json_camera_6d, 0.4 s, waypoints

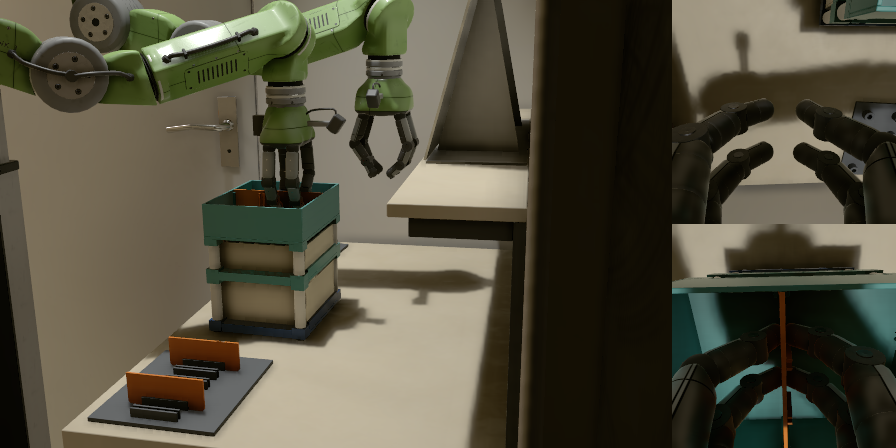R -70 -32 1207, 3 97 24, -29 24 -93, 0, tips 18 -6 146, 18 6 146, -18 6 145, -18 -6 146. L 81 -94 1315, 2 97 25, -95 -6 30, 15, tips 19 16 146, 18 -15 146, -18 -16 146, -18 16 146. Base. Camera 447, -2 -97 -25
{"right": {"position": [-0.070, -0.032, 1.207], "rotation": [0.957, 0.044, -0.286, -0.288, 0.236, -0.928], "gripper": 0.000, "thumb": [0.018, -0.006, 0.146], "index": [0.018, 0.006, 0.146], "middle": [-0.018, 0.006, 0.145], "ring": [-0.018, -0.006, 0.146]}, "left": {"position": [0.081, -0.094, 1.315], "rotation": [-0.304, 0.242, -0.921, -0.953, -0.058, 0.299], "gripper": 0.015, "thumb": [0.019, 0.016, 0.146], "index": [0.018, -0.015, 0.146], "middle": [-0.018, -0.016, 0.146], "ring": [-0.018, 0.016, 0.146]}, "base": [0.000, 0.000, 0.000]}

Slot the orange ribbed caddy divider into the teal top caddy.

{"right": {"position": [-0.070, -0.029, 1.208], "rotation": [0.957, 0.041, -0.287, -0.288, 0.238, -0.928], "gripper": 0.000, "thumb": [0.018, -0.007, 0.146], "index": [0.018, 0.007, 0.146], "middle": [-0.018, 0.007, 0.145], "ring": [-0.018, -0.007, 0.146]}, "left": {"position": [0.081, -0.094, 1.315], "rotation": [-0.304, 0.243, -0.921, -0.953, -0.059, 0.299], "gripper": 0.015, "thumb": [0.019, 0.016, 0.146], "index": [0.018, -0.015, 0.146], "middle": [-0.018, -0.016, 0.147], "ring": [-0.018, 0.015, 0.146]}, "base": [0.000, 0.000, 0.000]}
